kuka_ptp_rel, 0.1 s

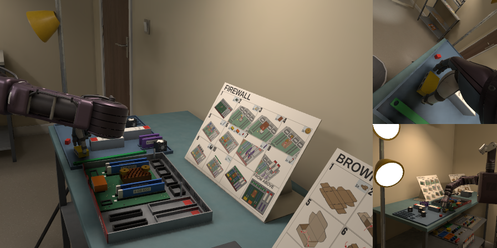R joints 73 61 -92 129 76 -46 -5, 372 -94 37, 0 0 -100, 30 95 0, 67, tips 12 0 105, 20 79 105, 5 79 105, -8 34 55, -18 33 50. Torso joints 648. Base. Camera -286 -1088 554, 73 59 -34, 64 -77 4

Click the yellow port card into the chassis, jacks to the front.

PTP_REL {A1 -0.11, A2 -0.01, A3 -0.05, A4 -0.04, A5 -0.12, A6 0.09, A7 -0.01}
GRIP(58.3)
